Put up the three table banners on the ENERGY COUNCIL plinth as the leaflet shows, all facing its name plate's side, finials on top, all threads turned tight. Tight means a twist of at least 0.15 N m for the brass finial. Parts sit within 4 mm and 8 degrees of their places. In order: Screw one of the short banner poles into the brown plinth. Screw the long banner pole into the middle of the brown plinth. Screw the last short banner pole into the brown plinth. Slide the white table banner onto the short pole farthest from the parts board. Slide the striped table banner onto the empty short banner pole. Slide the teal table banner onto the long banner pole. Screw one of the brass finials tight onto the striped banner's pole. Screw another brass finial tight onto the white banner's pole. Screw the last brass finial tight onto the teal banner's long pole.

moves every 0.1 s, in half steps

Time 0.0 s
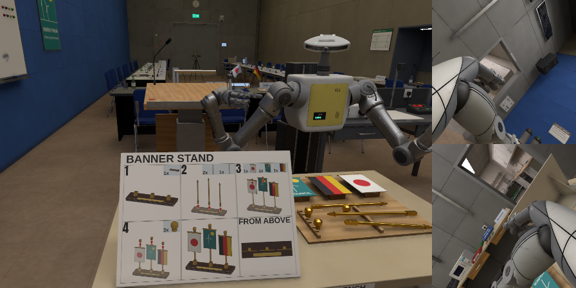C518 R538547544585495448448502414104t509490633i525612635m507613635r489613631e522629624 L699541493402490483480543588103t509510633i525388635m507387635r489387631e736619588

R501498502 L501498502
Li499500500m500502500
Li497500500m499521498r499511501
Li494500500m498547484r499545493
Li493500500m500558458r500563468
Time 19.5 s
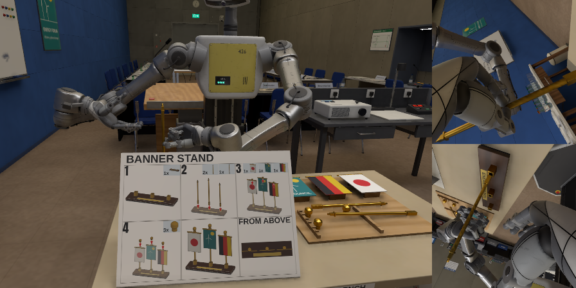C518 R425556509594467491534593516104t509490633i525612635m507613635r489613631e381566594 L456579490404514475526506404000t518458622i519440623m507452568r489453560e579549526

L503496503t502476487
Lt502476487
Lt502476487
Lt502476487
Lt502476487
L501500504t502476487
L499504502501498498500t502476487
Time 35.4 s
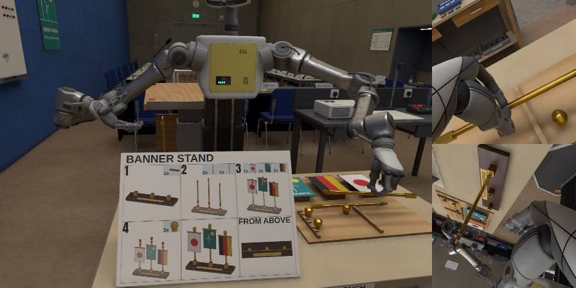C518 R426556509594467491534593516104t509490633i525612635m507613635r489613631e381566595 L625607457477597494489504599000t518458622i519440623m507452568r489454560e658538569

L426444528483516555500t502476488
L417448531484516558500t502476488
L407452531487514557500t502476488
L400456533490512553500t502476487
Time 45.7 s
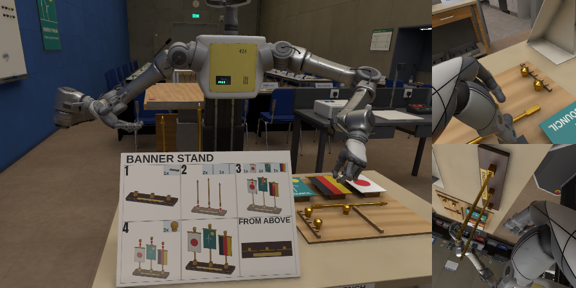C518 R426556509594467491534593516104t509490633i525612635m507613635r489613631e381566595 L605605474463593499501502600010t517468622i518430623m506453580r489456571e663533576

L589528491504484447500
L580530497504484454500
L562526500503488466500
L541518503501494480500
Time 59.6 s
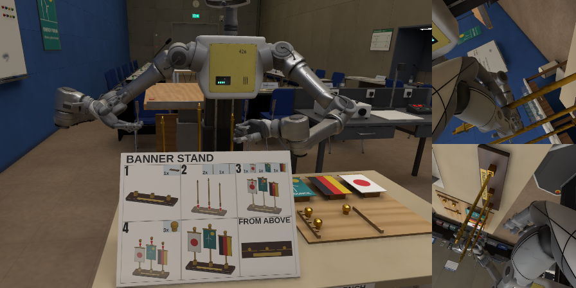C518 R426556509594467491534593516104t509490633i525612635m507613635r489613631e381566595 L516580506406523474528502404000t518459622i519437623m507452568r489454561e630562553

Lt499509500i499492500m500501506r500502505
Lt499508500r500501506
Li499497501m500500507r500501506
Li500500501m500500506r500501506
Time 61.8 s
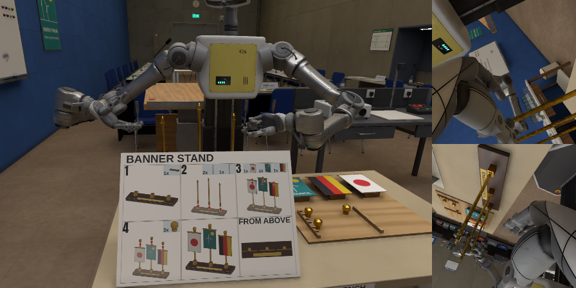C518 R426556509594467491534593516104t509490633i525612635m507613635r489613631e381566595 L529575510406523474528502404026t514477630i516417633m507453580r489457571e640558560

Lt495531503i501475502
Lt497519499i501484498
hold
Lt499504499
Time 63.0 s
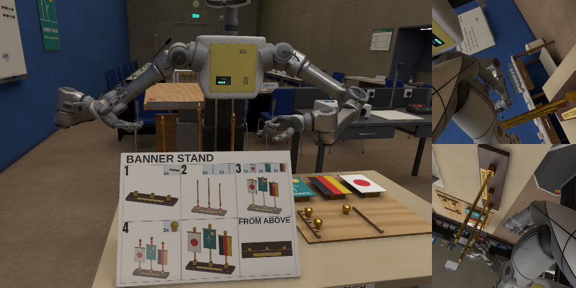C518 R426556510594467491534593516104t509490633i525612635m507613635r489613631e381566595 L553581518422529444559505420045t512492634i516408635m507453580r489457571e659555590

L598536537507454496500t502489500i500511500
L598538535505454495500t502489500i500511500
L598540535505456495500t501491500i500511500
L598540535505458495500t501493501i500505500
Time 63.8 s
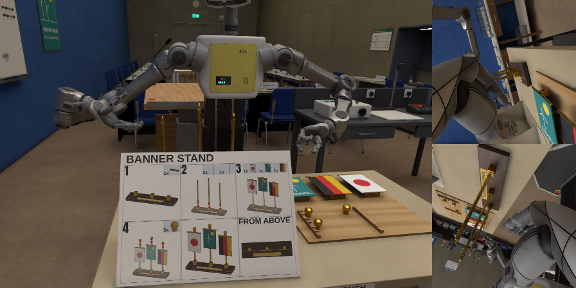C518 R426556510594467491534593516104t509490633i525612635m507613635r489613631e381566594 L596598530470541414595505469016t515474634i517429635m507453580r489457571e664547639

L596546528505460495500t501488498i501509498m500500499r500500499
L596546528505462495500t500498500i499499500m501500500r500499500
L594546528503462495500r500500501
L592544527503462495500m500500501r500500501
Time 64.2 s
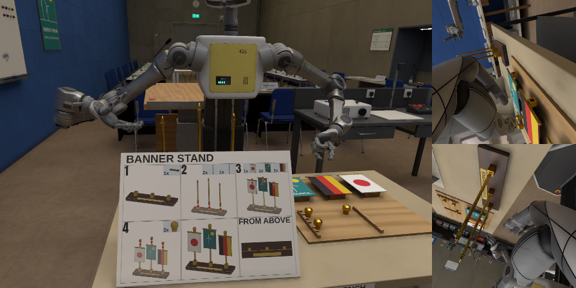C518 R426556510594467491534593516104t509490633i525612635m507613635r489613631e381566594 L617608536495545411600502496014t515471634i516428635m507453580r489456571e658548654

L586542525503466495500
L572534524503474497500i500499500
L553524519501486498500
L532512513501494498500
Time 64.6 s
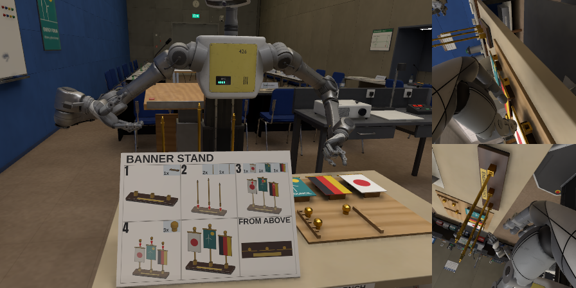C518 R426556510594467491534593516104t509490633i525612635m507613635r489613631e381566594 L633616541512547413599500514017t515473634i516426635m507453580r489456572e653550663

L513504506
hold
hold
hold
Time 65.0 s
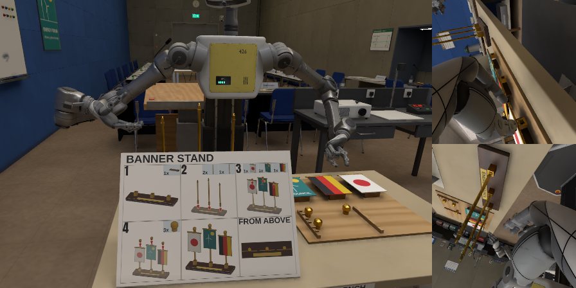C518 R426556509594467491534593516104t509490633i525612635m507613635r489613631e381566594 L635616542513548413599499515017t515473634i516426635m507453580r489456572e653550663

hold
hold
L498500499
hold
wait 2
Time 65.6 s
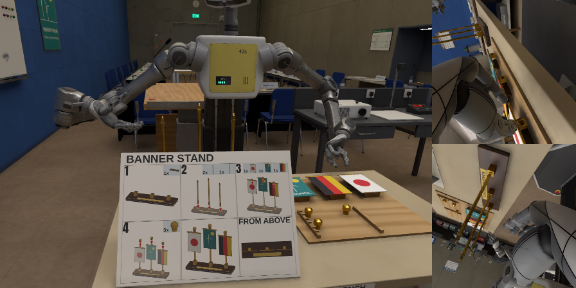C518 R426556509594467491534593516104t509490633i525612635m507613635r489613631e381566594 L634616541513548413599499515017t515473634i516426635m507453580r489456572e653551663

L504506486
L508514469
L512520456501500502500
L513524452
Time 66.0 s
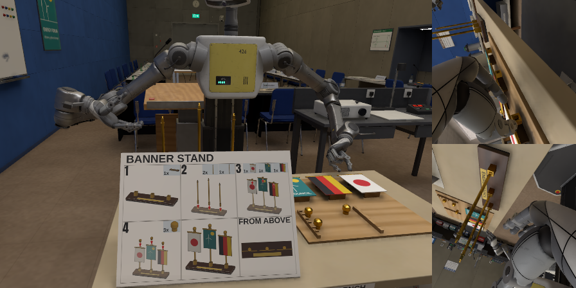C518 R426556509594467491534593516104t509490633i525612635m507613635r489613631e381566594 L636620534513548413599500515017t515473634i516426635m507453580r489456572e654554657

L509520459
L506514471
L503510480
L502506486
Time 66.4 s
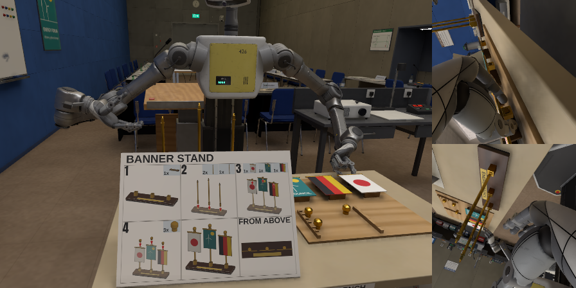C518 R426556509594467491534593516104t509490633i525612635m507613635r489613631e381566594 L637623528513548413599500515017t515473634i516426635m507453580r489456572e655558650

L502506492
L502502494
L501500498
hold
Lt500497500i500501500
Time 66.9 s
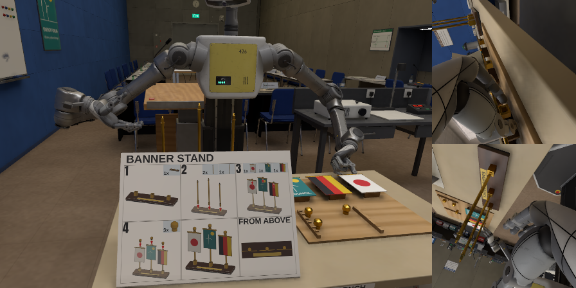C518 R426556509594467491534593516104t509490633i525612635m507613635r489613631e381566594 L638624526513548413599500515017t515473634i516426635m507453580r489456572e655559648

Lt501494500i500504500
Li500504500
Lt501495500i500505500
Lt501496500i500505500
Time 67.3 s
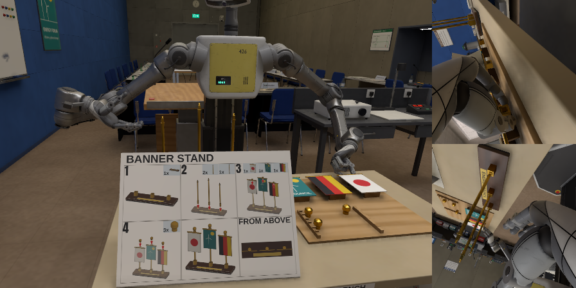C518 R426556509594467491534593516104t509490633i525612635m507613635r489613631e381566594 L638624526513548413599500515008t516466634i516431635m507453580r489456572e655559648

Lt500496500i500505500
Lt501496500i501505500
Lt501496500i501505500
Lt501494498i501507498r500500499
Lt502480492i503520492m500500497r500500497
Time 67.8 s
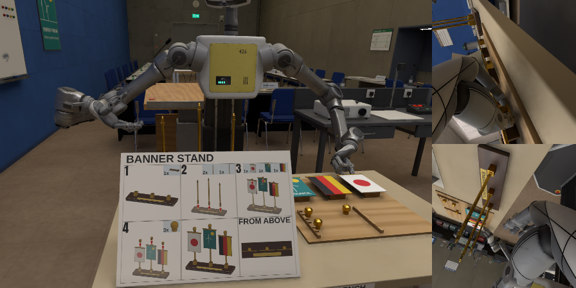C518 R426556509594467491534593516104t509490633i525612635m507613635r489613631e381566594 L638624526513548413599500515003t516463635i517435636m507453580r489456571e655559648

Lt504467485i506532484r500500497
Lt505464482i507534482m500500496r500500497
Lt504464482i507534482m500500497r500500497
L499492502t504464483m500500497r500500497
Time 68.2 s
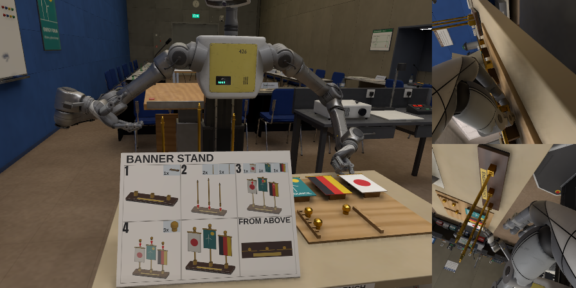C518 R426556509594467491534593516104t509490633i525612635m507613635r489613631e381566594 L638624526513548413599500515001t517461634i517436635m507453576r489456567e655559648

L499486502t504465483m500500497r500500497
L499480502t504465483m500500497r500499497
L499476502t504465483m500500497r500499497
L500466500t504465483m500500497r500499497
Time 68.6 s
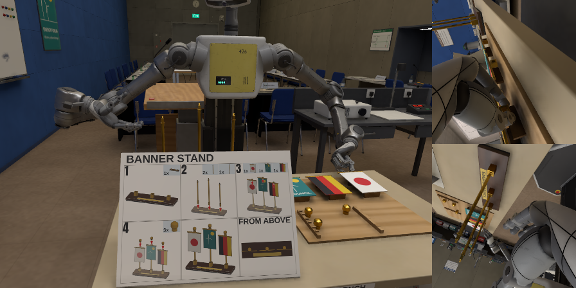C518 R426556509594467491534593516104t509490633i525612635m507613635r489613631e381566594 L638620526513548413599500515001t517462634i517436635m507452572r489456563e656556649

L500458500t504465483m500500497
L501464502t504465483m500500497r500499498
L499474502t504465483m500499497
L499484502t504465483r500499499
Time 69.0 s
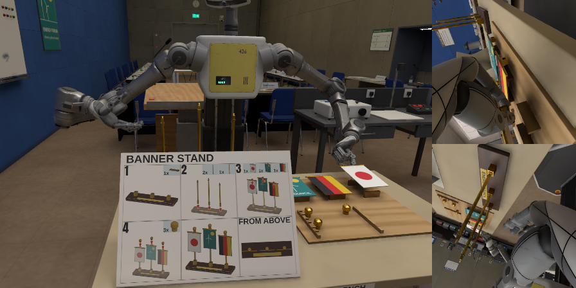C518 R426556509594467491534593516104t509490633i525612635m507613635r489613631e381566594 L638613526513549414599500515001t517461634i517436635m507452569r489454561e659551650

Lt504465483
Lt504465483
Lt504465483
L498496501t504465483
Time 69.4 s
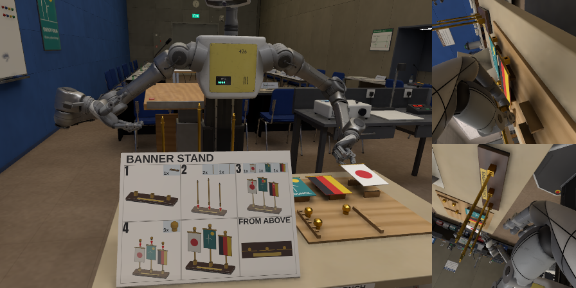C518 R426556509594467491534593516104t509490633i525612635m507613635r489613631e381566594 L638613526513548413599500515001t517461634i517436635m507451568r489454560e659551650

L481482495503502505500t504465483
L458464487509506511500t504465483
L428450474520514520500t504465483
L408444467530522529500t504465483
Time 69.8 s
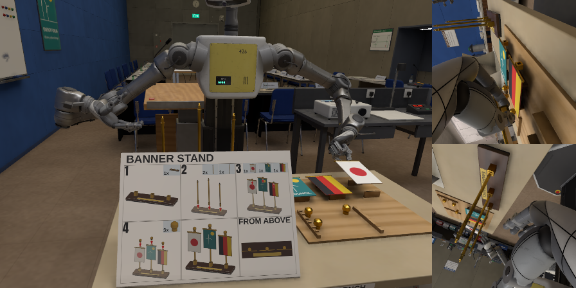C518 R426556510594467491534593516104t509490633i525612635m507613635r489613631e381566594 L628607523505555417599507510001t517461634i517436635m507451568r489454560e664544643

L398442464534524528500t504465483
L395444465535522524500t504465483
L393446465532518519500t504465483
L392446464529516516500t504465483
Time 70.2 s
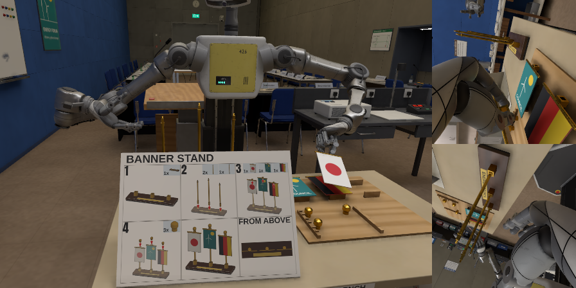C518 R426556509594467491534593516104t509490633i525612635m507613635r489613631e381566594 L606597516483572433597523500001t517461634i517436635m507451568r489454560e672530619

L389446466527516514500t504465483
L389450466528516510500t504465483
L388450463527514507500t504465483
L386450463526512505500t504465483
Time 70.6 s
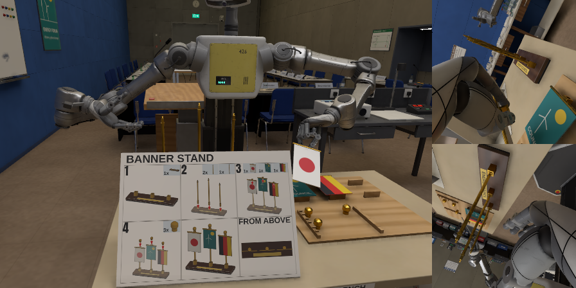C518 R426556509594467491534593516104t509490633i525612635m507613635r489613631e381566594 L582587508472582451595530496001t517461634i517436635m507451568r489454560e670523592

L385452467524510504500t504465483
L385452467524510502500t504465483
L382452468525508500500t504465483
L382452468525508500500t504465483
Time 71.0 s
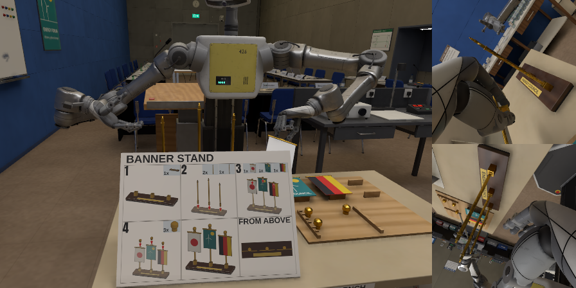C518 R426556509594467491534593516104t509490633i525612635m507613635r489613631e381566594 L557578501467589469594533496001t517461634i517436635m507451568r489454560e660514565

L384454469523506500500t504465483
L386456469523504498500t504465483
L386456471524502496500t504465483
L383456472524502494500t504465483
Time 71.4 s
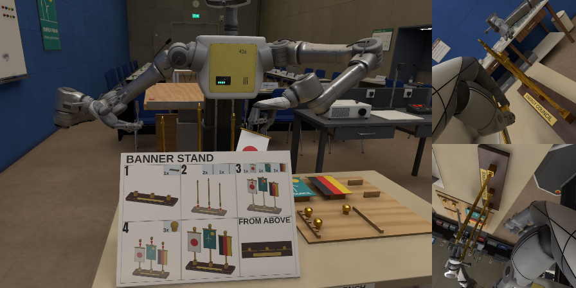C518 R426556509594467491534593516104t509490633i525612635m507613635r489613631e381566595 L532569495468594487595532498001t517461634i517436635m507451568r489454560e642503541

L383456474522500494500t504465483
L383458474525498492500t504465483
L382460476525496492500t504465483
L382462478527494491500t504465483
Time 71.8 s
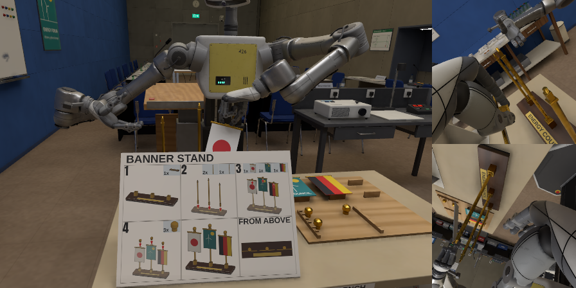C518 R426556509594467491534593516104t509490633i525612635m507613635r489613631e381566595 L507561489474596506596526505001t517461634i517436635m507451568r489454560e616492525

L379462480528492489500t504465483
L379464482530490487500t504465483
L378468485533486486500t504465483
L378472492533482484500t504465483
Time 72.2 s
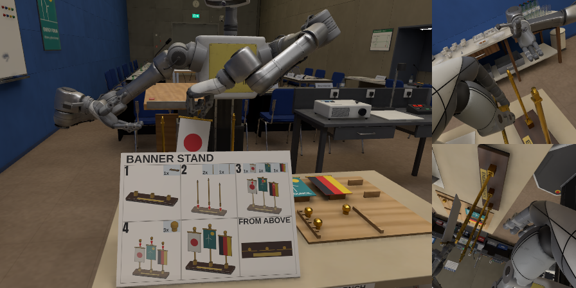C518 R426556509594467491534593516104t509490633i525612635m507613635r489613631e381566595 L481554486482594527598514516001t517461634i517436635m507451568r489454560e585485518

L384476502529482485500t504465483
L395482511522484489500t504465483
L425492517510490494500t504465483
L456498517t504465483
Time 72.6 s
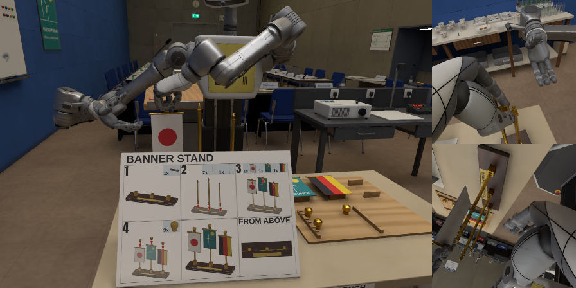C518 R425556509594466491535593516104t509490633i525612635m507613635r489613631e381566595 L459551487487590542596501527001t517461634i517436635m507451568r489454560e559484520

L482498512499498502500t504465483
Lt504465483
Lt504465483
Lt504465483
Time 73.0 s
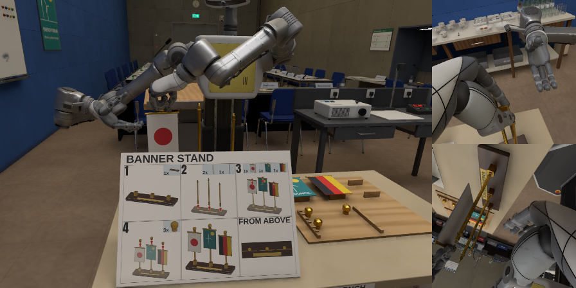C518 R426556509594467491534593516104t509490633i525612635m507613635r489613631e381566595 L457551489486590542596501528001t517461634i517436635m507451568r489454560e558484520

Lt504465483
L501498502t504465483
L503498505t504465483
L502500509t504465483
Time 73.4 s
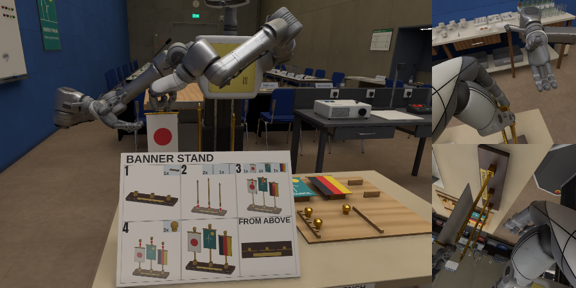C518 R426556509594467491534593516104t509490633i525612635m507613635r489613631e381566595 L457551489486590542596502528001t517461634i517436635m507451568r489454560e558484520

L503500511502500501500t504465483
L503500513t504465483
L503498511502500501500t504465483
L502498507t504465483
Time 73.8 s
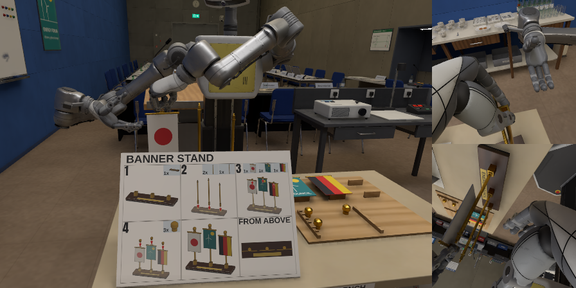C518 R426556509594467491534593516104t509490633i525612635m507613635r489613631e381566595 L457551491486589543596501528001t517461634i517436635m507451568r489454560e558484520

Lt504465483
Lt504465483
Lt504465483
Lt504465483
Lt504465483
L505496505t504465483
Lt504465483
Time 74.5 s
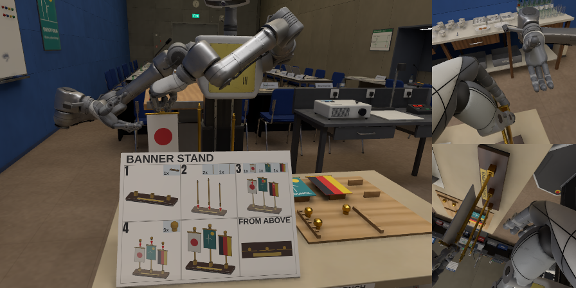C518 R426556509594467491534593516104t509490633i525612635m507613635r489613631e381566595 L457552491486589543596501528001t517461634i517436635m507451568r489454560e559484520

Lt504465483
Lt504465483
Lt504465483
Lt504465483
L501502502t504465483
